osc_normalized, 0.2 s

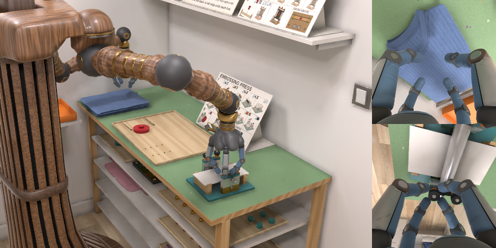R 445 -571 116, 0 0 -100, 72 -70 0, 32, tips 0 -26 179, 26 -1 179, 0 25 178, -25 1 178. L 665 507 137, 0 0 -100, 0 -100 0, 70, tips 0 45 179, 45 0 179, 0 -45 179, -45 0 179. Base. Camera -706 -1750 1030, 58 71 -40, 78 -62 1

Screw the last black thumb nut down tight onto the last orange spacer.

[0.001, 0.002, 0.007, -0.001, 0.000, 0.573, 0.68, 0.000, 0.007, 0.000, 0.000, 0.000, 0.000, 0.000, 0.000, 0.000, 0.000, 0.000, 0.000, 0.000, 0.000, 0.000, 0.000, 0.000, 0.000, 0.28, 0.000, 0.000, 0.000, 0.000, 0.000, 0.000, 0.000, 0.000, 0.000, 0.000, 0.000, 0.000, 0.000, 0.000, 0.000]
